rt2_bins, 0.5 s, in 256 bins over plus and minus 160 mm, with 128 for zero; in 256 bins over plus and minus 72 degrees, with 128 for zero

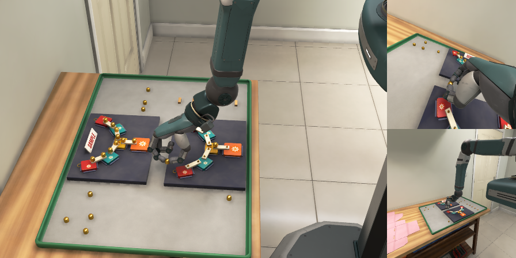R 587 161 53, 6 33 -94, 98 -18 0, 2, tips 17 34 106, 18 58 108, 6 44 68. Base. Camera 429 1045 945, 8 -75 -66, -100 -10 -1

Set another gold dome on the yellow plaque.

0 66 76 125 128 128 118 255 128 128 128 128 128 128 128 128 128 128 128 128
